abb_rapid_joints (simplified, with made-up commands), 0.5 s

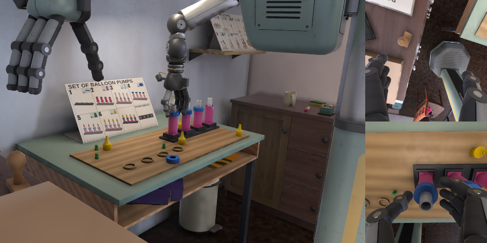R joints 95 49 -123 101 -61 -3 -121, 497 -308 116, 1 0 -100, -15 -99 0, 48, tips 0 -33 145, 23 32 147, 0 32 147, -23 32 147. L joints 156 74 -147 142 -84 16 -120, 333 353 323, 0 0 -100, 0 -100 0, 126, tips 0 76 145, 23 -74 147, 0 -74 147, -23 -74 147. Torso joints 716. Base. Camera -74 724 398, 44 -86 -26, -88 -47 5
T_ROB_R: MoveAbsJ [95.0,49.2,-122.7,101.0,-60.6,-2.7,-121.3], v10, fine, tool0;
T_ROB_R: g_MoveTo 47.6;
T_ROB_R: Set_thumb [0.0,-33.4,145.2];
T_ROB_R: Set_index [23.0,31.8,146.5];
T_ROB_R: Set_middle [0.0,31.9,146.8];
T_ROB_R: Set_ring [-23.0,31.9,146.6];
T_ROB_L: MoveAbsJ [156.3,74.0,-146.6,141.5,-83.7,15.9,-119.8], v10, fine, tool0;
T_ROB_L: g_MoveTo 126.1;
T_ROB_L: Set_thumb [0.0,75.7,144.9];
T_ROB_L: Set_index [23.0,-74.1,146.5];
T_ROB_L: Set_middle [0.0,-74.1,146.5];
T_ROB_L: Set_ring [-23.0,-74.1,146.5];
Set_torso [715.6];
Set_base [0.0,0.0,0.0];

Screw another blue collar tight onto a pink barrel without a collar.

T_ROB_R: MoveAbsJ [97.0,48.4,-126.0,101.4,-58.8,-1.9,-156.5], v30, fine, tool0;
T_ROB_R: g_MoveTo 38.3;
T_ROB_R: Set_thumb [0.0,-29.1,145.3];
T_ROB_R: Set_index [23.0,28.8,146.5];
T_ROB_R: Set_middle [0.0,28.3,146.8];
T_ROB_R: Set_ring [-23.0,28.9,146.7];
